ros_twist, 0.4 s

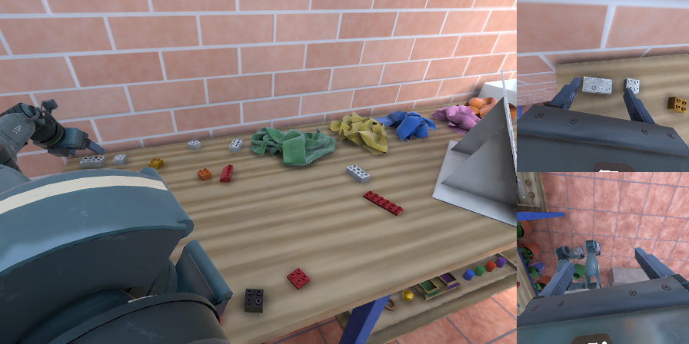R 330 -301 278, 0 0 -100, 0 -100 0, 110. L 53 924 63, 41 52 -75, 79 -61 1, 79. Base. Head 54 34. Camera 81 71 445, 49 67 -57, 81 -59 0

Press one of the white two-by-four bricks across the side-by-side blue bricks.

right_twist: {linear: {x: 0.000, y: 0.000, z: 0.000}, angular: {x: 0.00, y: 0.00, z: 0.00}}
right_gripper: {position: 0.110}
left_twist: {linear: {x: -0.005, y: 0.026, z: -0.024}, angular: {x: 0.12, y: -0.09, z: 0.23}}
left_gripper: {position: 0.079}
cmd_vel: {linear: {x: 0.000, y: 0.000}, angular: {z: 0.000}}
head: {pan: 0.00, tilt: 0.00}
